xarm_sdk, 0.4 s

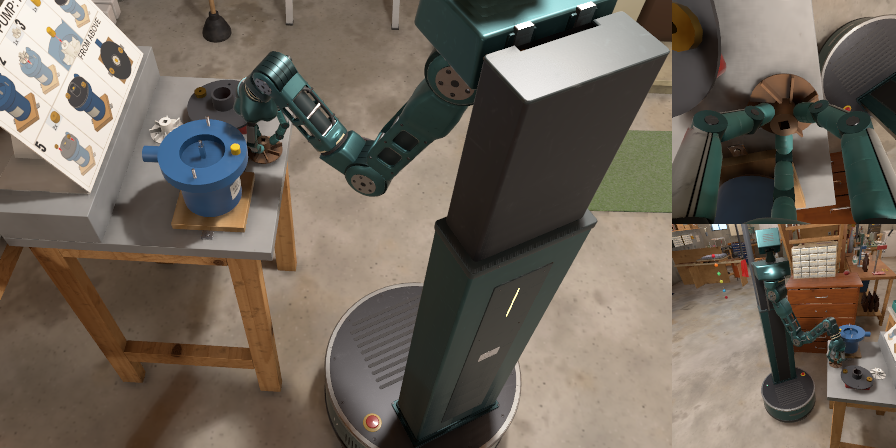R 410 243 44, 0 -1 -100, -96 -29 0, 22, tips 0 -19 152, 17 10 152, -17 10 153. Base. Camera -533 507 1050, 54 -25 -81, -42 -91 0
arm.set_servo_cartesian([409.6, 242.7, 43.6, -180.0, -0.3, -73.2])
arm.set_gripper_position(127)
arm.move_thumb(0.0, -19.3, 151.6)
arm.move_index(17.0, 9.8, 151.9)
arm.move_middle(-16.6, 9.6, 152.6)
base.move(0.0, 0.0, 0.0)

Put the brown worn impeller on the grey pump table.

arm.set_servo_cartesian([409.6, 242.9, 33.3, -180.0, -0.3, -73.2])
arm.set_gripper_position(43)
arm.move_thumb(0.0, -15.3, 150.1)
arm.move_index(11.0, 6.8, 149.4)
arm.move_middle(-10.6, 6.1, 150.1)
